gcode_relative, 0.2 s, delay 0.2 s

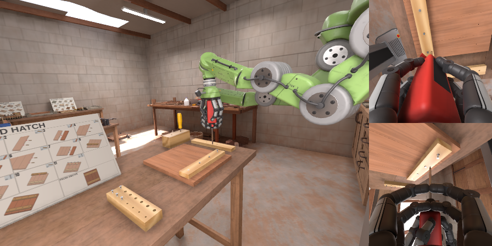R 554 -91 156, -26 72 -65, -94 -34 0, 0, tips 18 -8 130, 18 5 130, -18 6 130, -18 -7 130. L 543 -61 210, -5 1 -100, 90 -42 -5, 18, tips 21 16 144, 18 -18 145, -18 -16 145, -18 17 145. Base. Camera 288 699 364, 46 -86 -21, -89 -46 -6

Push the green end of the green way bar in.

T1 G91 G1 X3.4 Y-12.1 Z-0.1 A0.1 B0.1 C0.0 S0.0
T2 G91 G1 X0.0 Y0.0 Z0.0 A0.0 B0.0 C0.0 S3.0
